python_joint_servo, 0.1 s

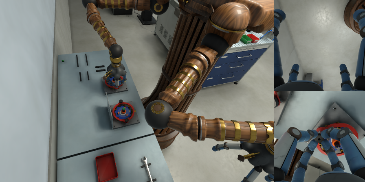R joints 38 87 -114 131 71 -74 -155, 452 -90 941, 0 0 -100, -32 -95 0, 19, tips 0 -19 179, 19 0 178, 1 20 179, -20 0 178. L joints 16 75 81 127 -83 -106 -21, 211 687 1110, 0 0 -100, 50 -87 0, 195, tips 0 110 179, 110 0 179, 0 -110 179, -110 0 179. Torso joints 413. Base. Camera 744 600 1763, -37 -53 -77, -87 48 9
right.servo_j([0.664, 1.520, -1.995, 2.293, 1.241, -1.293, -2.702])
right.gripper.move(0.019)
right.move_thumb(0.000, -0.019, 0.179)
right.move_index(0.019, 0.000, 0.178)
right.move_middle(0.001, 0.020, 0.179)
right.move_ring(-0.020, 0.000, 0.178)
left.servo_j([0.281, 1.313, 1.405, 2.208, -1.450, -1.857, -0.358])
left.gripper.move(0.195)
left.move_thumb(0.000, 0.110, 0.179)
left.move_index(0.110, 0.000, 0.179)
left.move_middle(0.000, -0.110, 0.179)
left.move_ring(-0.110, 0.000, 0.179)
torso.move(0.413)
base.move(0.000, 0.000, 0.000)

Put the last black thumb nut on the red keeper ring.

right.servo_j([0.662, 1.515, -2.000, 2.287, 1.236, -1.290, -2.703])
right.gripper.move(0.005)
right.move_thumb(0.000, -0.006, 0.172)
right.move_index(0.007, 0.001, 0.171)
right.move_middle(0.001, 0.001, 0.168)
right.move_ring(-0.006, -0.001, 0.171)
